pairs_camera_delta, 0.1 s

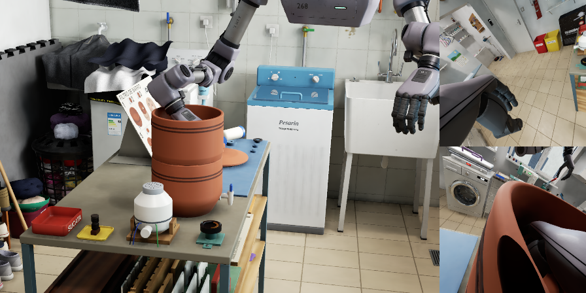R -69 10 1925, 6 91 41, 85 17 -50, 18, tips 15 23 109, 23 69 110, 5 44 65, -12 42 57, -28 40 52. L 438 -48 1444, -1 96 29, 72 -19 67, 24, tips 15 -27 125, 22 -67 126, 5 -67 125, -13 -66 121, -32 -68 109. Base. Camera 754, 2 -96 -29

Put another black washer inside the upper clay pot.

R: position x=+0 y=+3 z=+1 rotation rx=+0.0 ry=+0.0 rz=+0.1 grip=-1 middle middle_x=+0 middle_y=-1 middle_z=+0 ring ring_x=+0 ring_y=+0 ring_z=+0 little little_x=+0 little_y=+0 little_z=+0 | L: position x=+0 y=+0 z=+0 grip=+1 index index_x=+0 index_y=-1 index_z=+0 middle middle_x=+0 middle_y=-1 middle_z=+0 ring ring_x=+0 ring_y=+0 ring_z=+0 little little_x=+0 little_y=+0 little_z=+0
